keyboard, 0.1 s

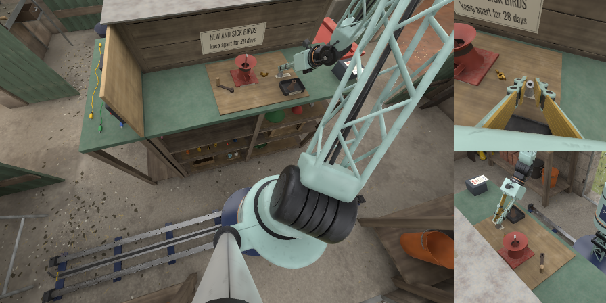R 347 636 859, -29 71 64, 91 0 41, 21. Camera 703, 0 91 42, 100 0 0

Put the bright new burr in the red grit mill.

> r2 x21
